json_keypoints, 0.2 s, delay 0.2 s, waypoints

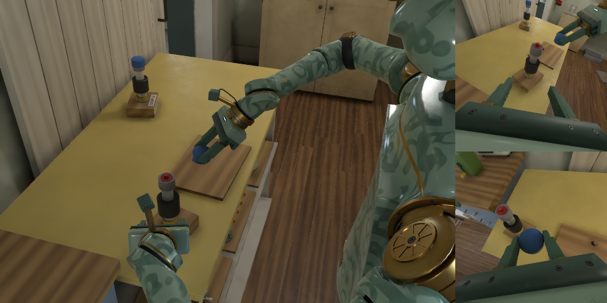R 528 -195 205, 60 36 -71, 52 -85 1, 46. L 518 56 193, 34 -80 -50, -92 -39 0, 72. Base. Camera 183 651 894, 25 -76 -60, -95 -32 2
{"right": {"points": [455.7, -238.3, 290.9, 510.5, -166.9, 204.9, 544.9, -223.4, 205.3]}, "left": {"points": [476.5, 151.5, 252.7, 475.4, 37.8, 192.8, 559.9, 74.1, 193.0]}, "base": [0.0, 0.0, 0.000]}

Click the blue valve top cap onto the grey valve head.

{"right": {"points": [459.1, -185.9, 318.3, 508.8, -112.1, 233.0, 543.3, -156.7, 233.2]}, "left": {"points": [477.6, 151.0, 252.5, 475.1, 37.5, 192.2, 560.0, 73.1, 192.1]}, "base": [0.2, -0.2, 0.000]}
